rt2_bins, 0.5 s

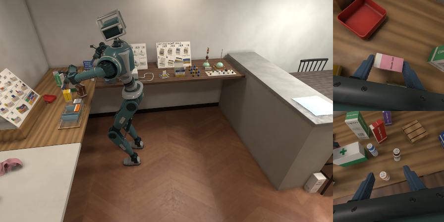R 411 -352 996, 64 10 -76, 14 -99 -1, 65. L 598 -30 873, 56 18 -81, 30 -95 0, 63. Base. Camera -429 1591 1776, 2 -81 -58, -100 -4 1

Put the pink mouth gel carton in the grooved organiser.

0 128 128 128 128 128 128 103 128 128 130 128 128 128 150 128 128 128
